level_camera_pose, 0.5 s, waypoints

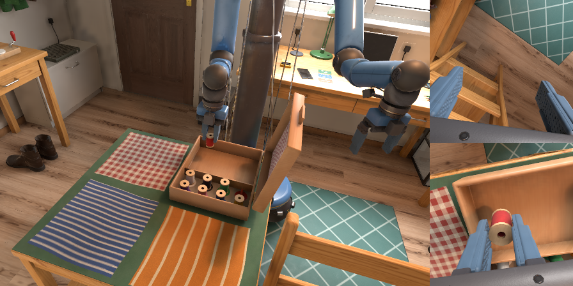R 30 580 772, 0 100 0, 96 0 -27, 29. L 487 470 618, 0 100 0, 99 0 13, 94. Base. Camera 1465, 5 62 79, 100 -8 0
R507645443500600500596500473029 L622617405500600500599500513094 B500500500

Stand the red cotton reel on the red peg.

R534646400500600500596500473018 L622617404
